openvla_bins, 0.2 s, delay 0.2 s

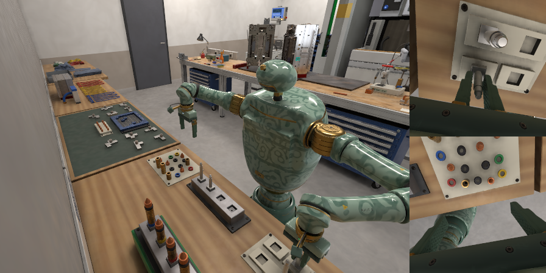R -86 -30 1135, 2 88 48, -58 -38 72, 110. L 287 372 656, 2 87 48, -58 -38 72, 19. Base. Camera 700, -2 -88 -48

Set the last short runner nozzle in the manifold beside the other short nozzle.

128 128 128 128 128 128 255 128 122 124 128 128 128 1 128 128 128
